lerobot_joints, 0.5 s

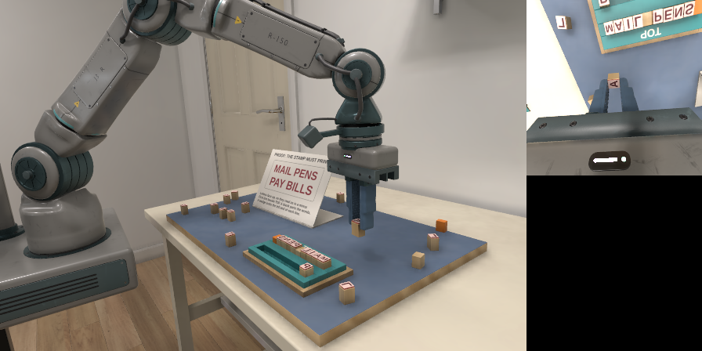R joints 39 41 -9 78 8 61 -47, 488 -420 97, 1 1 -100, 5 100 1, 17. Torso joints 421. Base. Camera 109 -812 299, 46 86 -22, 87 -48 -7
{"j1.pos": 39.0, "j2.pos": 40.7, "j3.pos": -9.2, "j4.pos": 78.5, "j5.pos": 7.6, "j6.pos": 61.5, "j7.pos": -46.7, "grip.pos": 15, "t1.pos": 421.2, "forward.pos": 0.0, "left.pos": 0.0, "turn_left.pos": 0.0}

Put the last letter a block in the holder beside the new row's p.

{"j1.pos": 49.6, "j2.pos": 33.0, "j3.pos": 2.2, "j4.pos": 91.6, "j5.pos": -0.6, "j6.pos": 55.3, "j7.pos": -96.1, "grip.pos": 0, "t1.pos": 421.3, "forward.pos": 0.2, "left.pos": 0.0, "turn_left.pos": 0.0}
